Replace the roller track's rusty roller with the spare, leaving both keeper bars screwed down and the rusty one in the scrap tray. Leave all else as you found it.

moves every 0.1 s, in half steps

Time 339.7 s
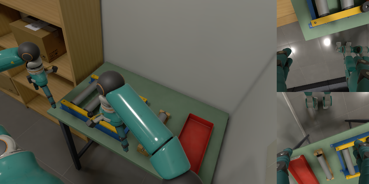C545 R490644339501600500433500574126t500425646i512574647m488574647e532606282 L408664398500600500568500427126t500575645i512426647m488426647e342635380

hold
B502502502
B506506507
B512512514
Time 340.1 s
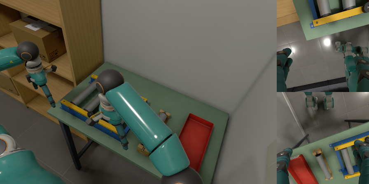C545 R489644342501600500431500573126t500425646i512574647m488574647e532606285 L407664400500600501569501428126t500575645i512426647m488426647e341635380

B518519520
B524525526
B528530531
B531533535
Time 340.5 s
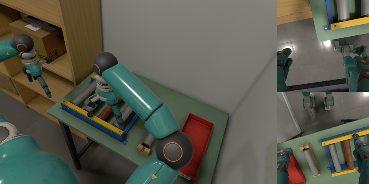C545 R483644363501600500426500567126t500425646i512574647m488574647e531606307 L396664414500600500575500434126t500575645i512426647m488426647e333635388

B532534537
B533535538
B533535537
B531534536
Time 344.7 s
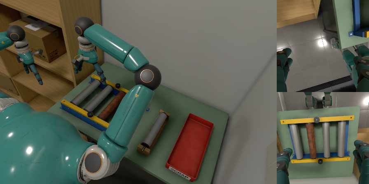C545 R459644413501600500413500549126t500425646i512574647m488574647e517606372 L378675441509599491569488428126t500575645i512426647m488426647e310649419

L521506495500512500500e513506520
L522504497500512500500e516506523
L520504497500512500500e515502519
L519502495500512500500e514498517
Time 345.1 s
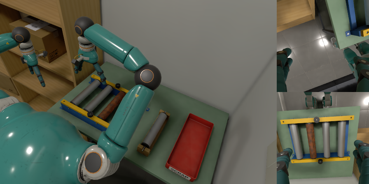C545 R459644413501600500413501549126t500425646i512574647m488574647e517606372 L382676440507599490562488422126t500575645i512426647m488426647e314650423

L518502496500512502500e515500519
L518500498500514502500e517498521
L518500496502512501500e516492515
L516498496502510501500e515490513
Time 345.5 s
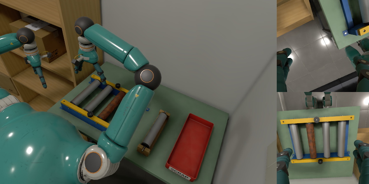C545 R459644413501600500413501549126t500425646i512574647m488574647e517606372 L386676439505599491554490417126t500575645i512426647m488426647e317649427

L514496497503510503500e513490513
L514496497503510503500e513490513
L512496497503510503500e513486509
L510496498503510503500e510488508
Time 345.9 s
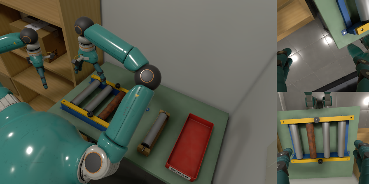C545 R459644413501600500413501549126t500425646i512574647m488574647e517606372 L389675439501600493548493413126t500575645i512426647m488426647e320646430

L509494496503508503500e510488508
L507492496503508503500e510486506
L506492499505508503500e507484502
L503492497505506503500e506484501
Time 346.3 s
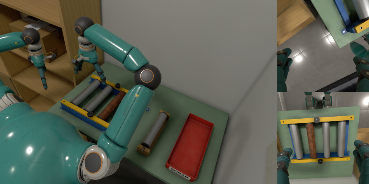C545 R459644413501600500413500549126t500425646i512574647m488574647e517606372 L390673438498600496543497410126t500575645i512426647m488426647e322643431

L503492497502504501500e504486499
L501490498502504501500e504488499
L501490498503504503500e504484499
L499492496503504503500
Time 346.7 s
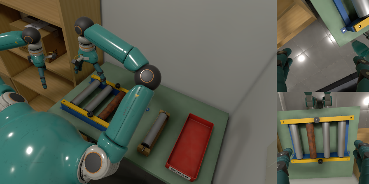C545 R459644413501600500413501549126t500425646i512574647m488574647e517606372 L390671437496600498540500408126t500575645i512426647m488426647e323639431

L499492496502504501500e499488494
L497492497502504501500e498486492
L497490497
L497492497502502500500
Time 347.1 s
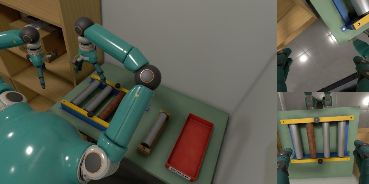C545 R459644413501600500413500549126t500425646i512574647m488574647e517606372 L390670437495600500538502407126t500575645i512426647m488426647e323637430

L497494497502502500500
L495494495502502500500
L495494495
L497494495500502500500
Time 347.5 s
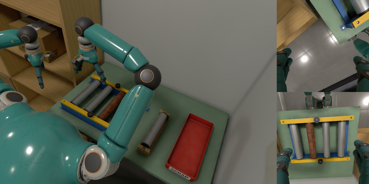C545 R459644413501600500413500549126t500425646i512574647m488574647e517606372 L389668436495600501537503407126t500575645i512426647m488426647e322636428

L497494497
L497494497500502498500
L497496495e491494490
L496496493500502498500e493498496
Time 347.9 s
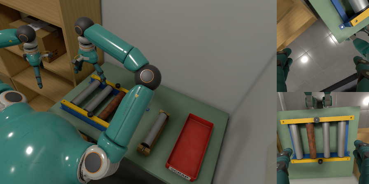C545 R459644413501600500413500549126t500425646i512574647m488574647e517606372 L388667434496600501535502406126t500575645i512426647m488426647e321635426

L497496495e495502497
L497498495e495500495
L497498495500502498500e495500497
L497498497e495502497
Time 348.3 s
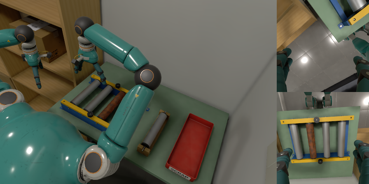C545 R459644413501600500413500549126t500425646i512574647m488574647e517606372 L387667433498600501534502406126t500575645i512426647m488426647e320635425

L497498497500502498500e495504497
L497500495500502498500e495504497
hold
L499498496
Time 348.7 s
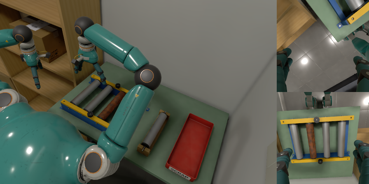C545 R459644413501600500413500549126t500425646i512574647m488574647e517606372 L387667433499600501533501406126t500575645i512426647m488426647e319636424

L499500496500502498500
hold
L500500498
hold
L500500498
hold
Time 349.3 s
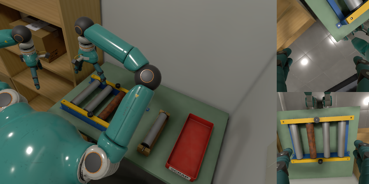C545 R459644413501600500413500549126t500425646i512574647m488574647e517606372 L387667432500600501532501405126t500575645i512426647m488426647e318636424

hold
hold
R506506507500516500500t500508500i500492500m500492500 L513500493498512499500t500492500i500509500m500509500
R512512516500536500500t500512500i500488500m500488500 L529502485498528499500t500488500i500512500m500512500
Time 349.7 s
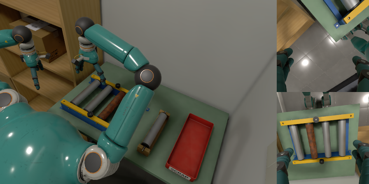C545 R460645414501600500418500557121t500430646i512569647m488569647e517606372 L389667431500600500526500403122t500570646i512432647m488432647e319636424

R522522530500562500500t500511500i500489500m500489500 L551506473500546500500t500489500i500511500m500511500
R530530538500586500500t500508499i500490499m500490499e505498495 L572508464500562500500t500491500i500511500m500511500e560468552
R535536543500598500500t500507500i500489500m500489500e502496493 L581508460500572500500t500493500i500511500m500511500e575462554
R535534545502598500500t500506500i500489500m500489500e502502500 L580508458500574500500t500494500i500511500m500511500e584462552
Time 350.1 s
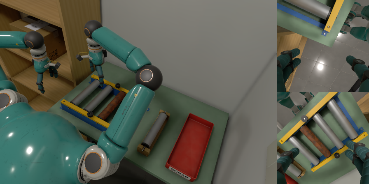C545 R466651422501600500468501595096t500441646i512554647m488554647e518606371 L404668423500600500478500402096t500558646i512446647m488446647e331629434

R533536545502600500500t500506500i500488500m500488500e507518513 L580510458498576500500t500494500i500511500m500511500e595466551
R533536545502602500500t500507500i500489500m500489500 L582510458498576500500t500494500i500511500m500511500e600470548
R533536545500602500500t500508500i500489500m500489500 L582510458500574498500t500493500i500511500m500511500e606474538
R533534544502600500500t500508500i500488500m500488500e501516512 L582508458500574498500t500492500i500511500m500511500e611480533
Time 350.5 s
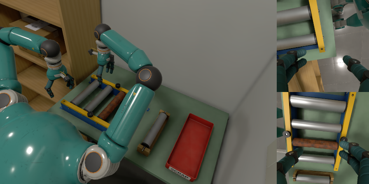C545 R474659432501600500543500590074t500450646i512541647m488541647e518608373 L423670413499600500429500430075t500551646i512459647m488459647e354622445

R533534542502600500500t500509500i500488500m500488500e506524517 L580508458498574500500t500491500i500512500m500512500e613488526
R535536543502602500500t500509500i500488500m500488500e500518516 L583508460498576500500t500491500i500512500m500512500e616494520
R535538545502602500500t500509500i500495500m500495500e493510514 L583508460500576498500t500491500i500505500m500505500e616500511
R533536544502600500500t500511500i500494500m500494500e489508513 L582510458500574498500t500490500i500506500m500506500e612504506
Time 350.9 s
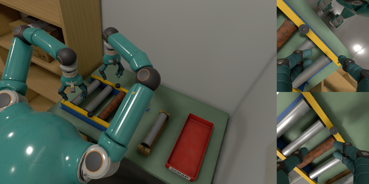C545 R481667441501600500594499535052t500461646i512530647m488530647e518612377 L441672404499600500402499480053t500540646i512470647m488470647e380621449

R533538542502600500500t500512500e487510515 L579512459498574499500t500489500e609512499
R530540538502598500500t500503499i500496499m500496499e487512515 L575516462498576499500t500499499i500502499m500502499e601520494
R522544532502586500500t500514496i500488497m500488497e491514514 L561526471500572498500t500490498i500509498m500509498e581526495
R516544523502574500500t500503499i500498499m500498499e495512512 L542534480500564500500t500495500i500501500m500501500e561530498
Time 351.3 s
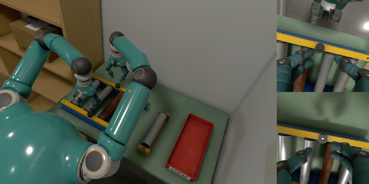C545 R487676449502600500594498467031t500473644i512521645m488521645e515615381 L456677397499600500406499535038t500530645i512476646m488476646e402625448

R509540512502556500500t500512498i500493499m500493499e499508506 L522536489500550500500t500495500
R503532503500536502500t500498502i500506502m500506502e501506504 L505530497500534498500
R500520500500518502500i500505501m500505501 L498518500500518498500
L498506500
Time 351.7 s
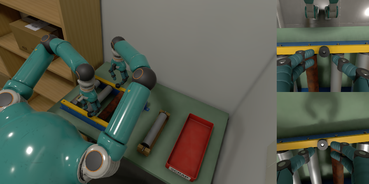C545 R488682450501600500584499446034t500474645i512525646m488525646e515617382 L458682396499600500416499555037t500528645i512474647m488474647e406630449

hold
hold
R498512499500504500500 L498510500500488500500
R497526497500506500500 L497520503500476500500
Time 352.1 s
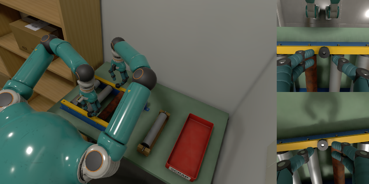C545 R488684450501600500583499444036t500473646i512526646m488526646e515617382 L457684396499600500413499549037t500528645i512474647m488474647e406630449

R499534496498506500500 L497528503500476500500
R500532498t500505500i500496500m500496500 L497530503500480500500t500496500i500505500m500505500
R498526500500502500500i500490500m500490500 L498530500500488500500t500489500
R498520500t500506500i500494500m500494500 L498524500i500505500m500505500
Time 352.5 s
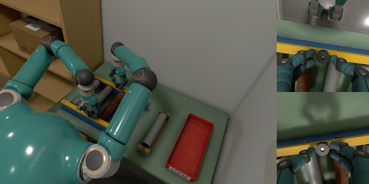C545 R487690450501600500582499442027t500477646i512521646m488520646e516619383 L457690396499600500408499538028t500522646i512478647m488478647e406633450

R500512500t500505500i500495500m500495500 L500512498t500495500i500505500m500505500
Rt500504499 L502504500t500502500i500505500m500505500
Rt500516494i500489496m500489496 L502502500t500495498i500502499m500502499
Rt500526487i500481492m500481492 Lt500485495i500508497m500508497
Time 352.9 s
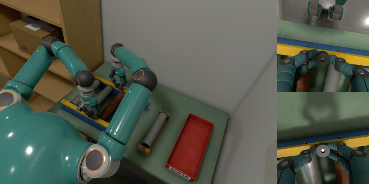C545 R487691450501600500582499442020t500479645i512517646m488517646e517620383 L457691396499600500408499538023t500521646i512482646m488481646e406634451

Rt500529485i500480491m500479491 Lt500476490i500514494m500514494
R501500498t500528486i500481492 Lt500475489i500516494m500516494
R501500498500484500500t500527487 L504500499500484498500t500475488i500517493m500518493e497490497
R501500498500456500500m500479491 L504500501500454498500i500516493
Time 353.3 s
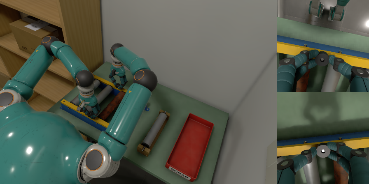C545 R487691450501600500587499450019t500480645i512516645m488517646e517620383 L456691396500600500404500529019t500519645i512484646m488482646e406633450

R501500498500426500500e511512502 L502498501500424500500t500476489i500515494m500517493
R501500498498400500500 L502498501500400500500t500477489i500514494
R503500497498386500500e515518503 L502500501500386500500e491470488
R503500497500382500500 L502500501502382500500
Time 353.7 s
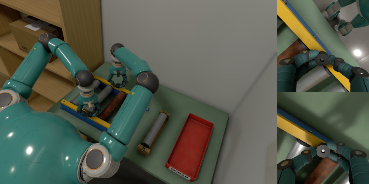C545 R487691450501600500597499523019t500480645i512516645m488517646e519624384 L456691396500600499410499456019t500519645i512484645m488482646e404628449

R503500497500380500500e513518501 L502498501502380500500e489462488
R502500500498380500500 L501498504500380500500
R502500500498382500500e511518504 L501500504500380500500e488466484
R502500500500380502500 L501500504500380500500
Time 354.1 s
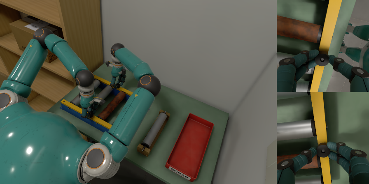C545 R487691449501600500544500590019t500481645i512516645m488517646e521628384 L457691396500600499477499403019t500519645i512484645m488482646e402621446

R502500500500380502500e510514500 L499498502502380500500
R502500500500380500500 L499498502502378500500t500476488i500515494m500518493
R502500500500380500500 L499500502500378500500e491462478
R502500500500384500500 L499500502500382500500
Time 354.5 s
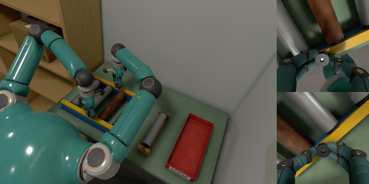C545 R488691450500600500457500590019t500481645i512516645m488517646e523632385 L457691396501600499562499421019t500519645i512484645m488482646e401614442

R502500500500382500500e507518502 L497498503500380500500
R500500500500380500500 L496498501500380500500
R500500500500382500500e501510504 L496500501500380502500
R500500498500386500500 L498500500500384502500e500478482
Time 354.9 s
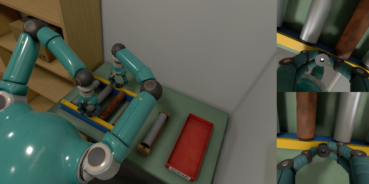C545 R488691450500600500403500524019t500481645i512516645m488517646e525635385 L457691396501600500600499499019t500519645i512484645m488482646e399606437

R500500498500386500500 L498498500502384500500e501494494
R500502498500388500500 L498498499500388500500e501504504
R500500498500388500500 L498500499500388500500e500502502
R500500498500386500500 L498500499500386500500e502504501
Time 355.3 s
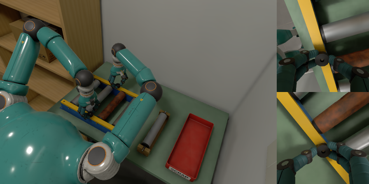C545 R488691450500600500418500443019t500481645i512516645m488517646e525637386 L457691396501600501567499574019t500519645i512484645m488482646e400606437

R499502496500388500500t500526488 L500498498500388500500e502504501
R499502496500386500500 L500500498500386500500t500475488i500516493m500519492e502500500
R499502496500390500500t500519492i500487495m500485494 L500500498500390500500t500482493i500512496m500514495e503508505
R499502496500406500500t500506498i500496499m500496499 L501500498500406500500t500495498i500503499m500504499e506520515
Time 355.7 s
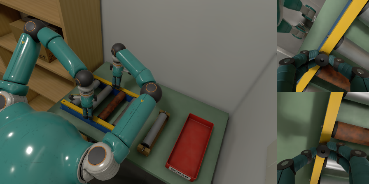C545 R488691450500600500486500401019t500480645i512516645m488517646e525640387 L457691396500600501491499600019t500519645i512483646m488481646e400607438

R501502496500436500500t500499500i500501500m500501500 L501498498500436500500t500501500i500499500m500499500
R501500498500492500500t500499500i500503500m500503500 L502498500500494500500t500502500i500498500m500498500
R500500498500550500500t500498499i500504500m500504500 L502498500500550500500t500502500i500497500m500497500e506534523
R500498498500590500500t500497499i500506500m500505500 L502498500500588500500t500503500i500495500m500496500
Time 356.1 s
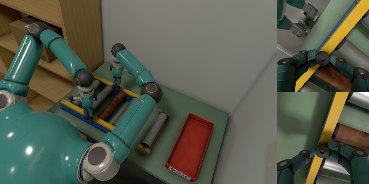C545 R488691449500600500478500403026t500476645i512519646m488520646e526640387 L457691396500600500499500600026t500523645i512481646m488479646e401612441

R500498500500610500500t500495500i500507501m500506501e498486499 L500498500500610500500t500505499i500494500m500495500
R500498500498616500500i500506501 L500498498500618500500t500505500i500495500m500496500
R498498500498616500500t500498501e494484499 L500500500500616500500t500503500i500496500
R498500500500618498500m500502500 L500500500500618500500i500498501
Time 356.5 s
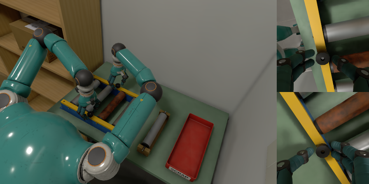C545 R488690449500600500411500455036t500472645i512525646m488525647e525638386 L457690396501600500576499564036t500527645i512475646m488475646e402620446

R500498500500620498500 L500500500500620500500
R500500500500618500500i500501500e497486497 L500502500500618500500m500499500
R500500500500618500500 L500502500500618500500
R500500500500616500500 L500500500500618500500e508528508
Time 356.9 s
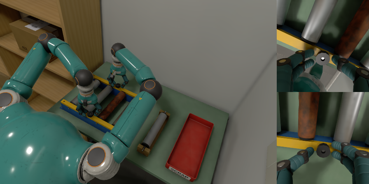C545 R487690449501600500409501540037t500472646i512526647m488526647e524635386 L457690396501600500598499481036t500527645i512474647m488474646e404628449

R500500500500618500500 L500500500500618500500
R500498500500620500500e495484497 L500500500500618500500i500499500
R500500500500616500500 L500500500500616500500e507520504
R500500502500616500500 L500500500502616500500
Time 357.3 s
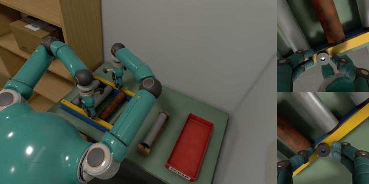C545 R487690449500600500473500596037t500472646i512526647m488526647e523632385 L457690396501600499548499412037t500527645i512473647m488474646e405634451

R500500500500616500500e493484498 L502500500500616500500e509520504
R500500500500616500500 L500500500500616500500
R500498500500616500500e491480496 L500500500500616500500
R500500500500618500500 L500500500500618500500
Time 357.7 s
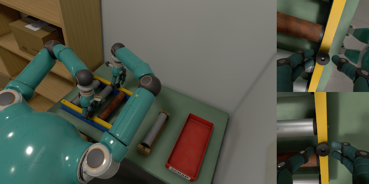C545 R488690450501600500557500582037t500472646i512526647m488526647e522628384 L457690396500600499463499407037t500527645i512473647m488474646e407640452

R500500500500616500500 L500500500500618500500e513528501
R500500500500618500500 L500500500500618500500
R500500500500618500500e487478497 L500500500500616500500
R500502500500620500500 L500502500500620502500e516528498
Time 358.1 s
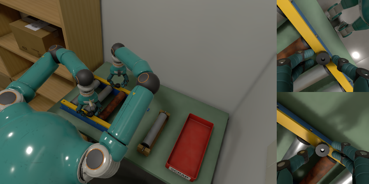C545 R488691449500600500600500507037t500472646i512526647m488526647e520624383 L457690396500600499405500470037t500527645i512473647m488474646e410646453

R500502500500616500500t500504500i500496500m500496500 L500502500502616501500t500497501i500505500m500503501e502500501
R500502500500598500500t500508500i500493500m500493500 L500502500500600500500t500490501i500511500m500510501e500492498
R500500500500576500500t500510497i500493498m500493498 L500502500500578500500t500491498i500507498m500507499
R500502500500542500500t500503500i500498500m500498500 L500504500500542500500t500497500i500503500m500503500
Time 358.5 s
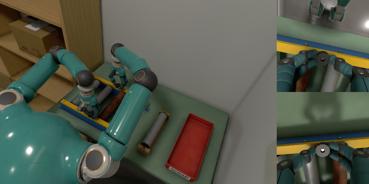C545 R487691449500600500583500444024t500478645i512520646m488520646e517620383 L456691396499600500407500536023t500521645i512481646m488480647e411648452

R502502501500516500500t500499500i500496500m500496500 L502500500500514500500t500495498i500503499m500504499
Ri500497501m500497501 Lt500484494i500511497m500513496
R502500500i500496500m500496500 L502500500t500472487i500520492m500521492
R500500500500494500500t500514495i500492497m500492497 L502500500500494500500t500469484i500521491m500523490
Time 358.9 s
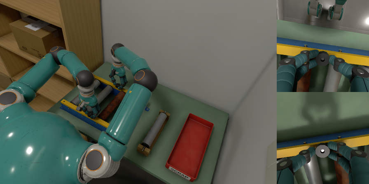C545 R488691449500600500581500442024t500476646i512518646m488518646e517620383 L456691396499600500408499538019t500520645i512484645m488483646e411648452

R500500500500468500500t500528488i500483493m500483493 L502500500500470498500t500471485i500519492m500520491
R502500500500440500500t500535481i500476488m500477488e508508500 L502500500500440498500t500473487i500517493m500519492e492480500
R502498500500412500500t500530485i500477490m500480491 L502500500500410500500t500475489i500516494m500518493
R502498500500392500500m500480491e513516501 L502500500500390500500t500476489m500517493
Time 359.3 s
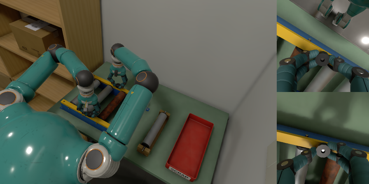C545 R487691449501600500600499490018t500481644i512517646m488515645e518622383 L456691396500600500401500488018t500519645i512484645m488483646e409645452

R502498500500384500500t500527487i500478490m500481492 L502500500500382500500i500515494
R502498500500382500500t500522491i500482493m500486495e513518501 L502500501500380500500t500477489e489468496
R502498500500382500500t500520492i500483494 L502500501500380500500t500477490m500516494
R502498500500382502500t500522490i500482493m500485494e511516502 L500500502500382500500
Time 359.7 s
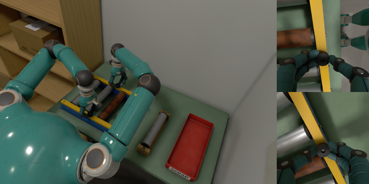C545 R487691449501600500571499571019t500480645i512518646m488516646e521627384 L457691396500600499448499415018t500519645i512484645m488483646e407639452

R502500500500382502500t500521491i500483493m500486494 L500500502500382500500
R500500500500382500500t500519493i500484494m500488496 L500500502500380500500e486464493
R500500500500382500500t500518493 L500500502502382500500t500478490i500514495
R500500500500380500500i500485494e505514503 L500500500502382500500
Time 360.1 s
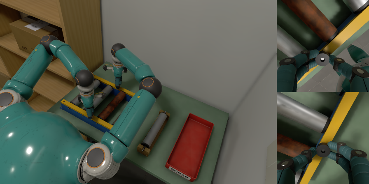C545 R488691449500600500501500600019t500480645i512518646m488516646e523631385 L457691396501600500522499403018t500519645i512484645m488483646e405632450

R500500500500380500500 L500500500500380500500
R500500498500380500500t500517493 L498500500500380498500
R500500498500382500500t500517494m500488496e503514503 L498500500500382500500e489466488
R500500498500382500500t500519493i500483494m500486495 L498500500500382500500
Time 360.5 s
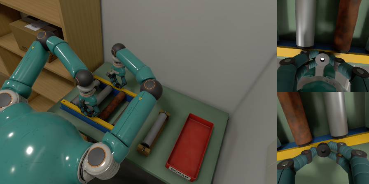C545 R488691450500600500416500554019t500481645i512518646m488516646e524634385 L457691396501600500594499467019t500519645i512484646m488483646e403625448

R500500498500382500500t500521491i500482493m500485494e501514506 L498500500500382500500
R500500498500382500500t500523490i500480492m500483493 L498500500500382500500
R499500496500380500500t500521490i500481492m500484493e502510501 L498500500500380500500e493464481
R499500496500380498500t500521491 L500500500500382500500
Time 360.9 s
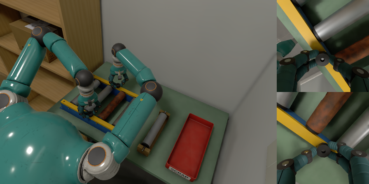C545 R488691450500600500405500468019t500481645i512518646m488516646e525637386 L457691396501600500585499553018t500519645i512484646m488483646e401618445

R499500496500382498500e502512501 L500500498500382500500
R499500496500382500500t500520491i500482493m500485494 L500500498500382500500
R501500496500382500500e502508501 L500500500500382500500e494464475
R501502496500386500500t500516494i500486495m500489496 L500500500500386500500t500484494i500511496m500512496
